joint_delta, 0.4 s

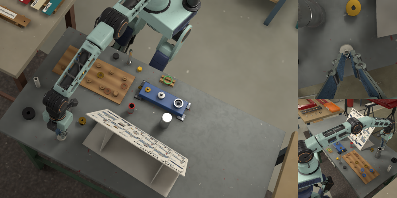R joints -9 73 -1 34 2 68 -5, 746 111 52, 9 3 -100, -23 97 1, 17. Torso joints 354. Base. Camera 978 559 1495, -38 -18 -91, -64 75 12

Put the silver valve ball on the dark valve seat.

R518331520701517476478493
